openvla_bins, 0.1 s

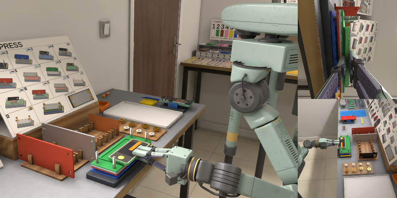R -23 161 823, -89 -17 42, 3 -95 -31, 7. Base. Camera 1306, 3 -95 -31

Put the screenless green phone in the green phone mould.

128 128 128 128 128 128 46 128 128 128
